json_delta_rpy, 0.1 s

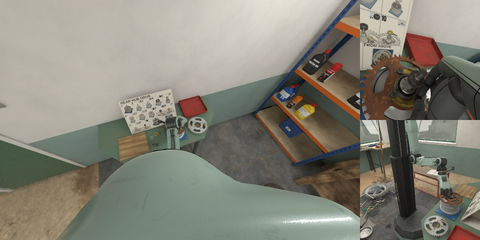R 549 -114 144, -7 6 -100, 75 -65 -9, 1, tips 23 41 129, 24 68 130, 8 54 76, -14 50 68. Base. Head -14 58. Camera 97 -16 993, 52 -13 -84, -24 -97 0

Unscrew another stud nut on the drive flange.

{"arm": {"position": {"x": -0.4, "y": 0.1, "z": 1.1}, "rotation": {"roll": 0.0, "pitch": 0.0, "yaw": -3.3}, "thumb": {"thumb_x": 0.0, "thumb_y": -3.0, "thumb_z": 1.5}, "index": {"index_x": -0.5, "index_y": 2.5, "index_z": 1.0}}}
